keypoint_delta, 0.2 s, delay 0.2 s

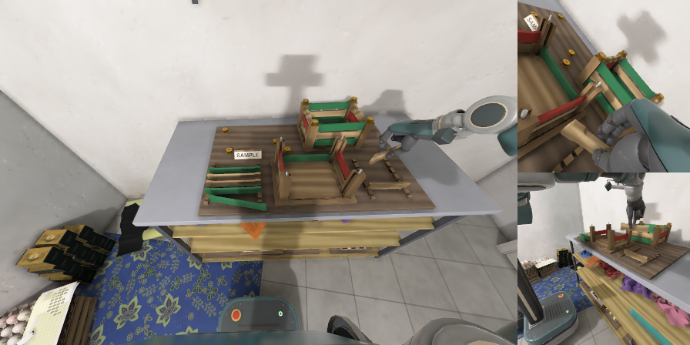R 390 385 388, -1 100 5, -44 -5 89, 3, tips 15 38 124, 23 56 125, 6 56 125, -10 42 56, -22 42 51. Base. Camera 1359, -2 77 63, 100 2 0

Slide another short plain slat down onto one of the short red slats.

R414469502499500507492501491t501514496i499493497m500494497r500500500l501500500 B500500500
